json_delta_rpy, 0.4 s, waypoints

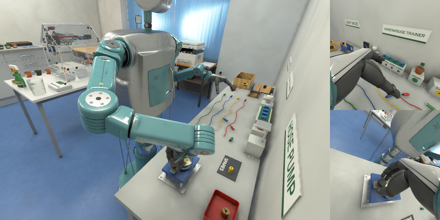R 392 -285 109, 1 1 -100, -84 54 0, 33, tips 15 23 124, 24 71 125, 6 71 125. L 396 343 202, 66 -40 -63, -59 -80 -11, 96, tips 15 12 123, 21 -106 124, 4 -106 125. Base. Camera 572 -658 575, -46 74 -49, 83 55 4

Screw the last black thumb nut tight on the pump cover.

{"right": {"position": {"x": 1.0, "y": -0.4, "z": 0.0}, "rotation": {"roll": -0.6, "pitch": 0.0, "yaw": 42.0}, "grip": 0.20, "thumb": {"thumb_x": 0.1, "thumb_y": 8.3, "thumb_z": 0.1}, "index": {"index_x": 0.0, "index_y": -6.7, "index_z": 0.0}, "middle": {"middle_x": 0.0, "middle_y": -7.8, "middle_z": 0.0}}, "left": {"position": {"x": -0.1, "y": 0.0, "z": 0.1}, "rotation": {"roll": -0.1, "pitch": 0.0, "yaw": 0.0}}}
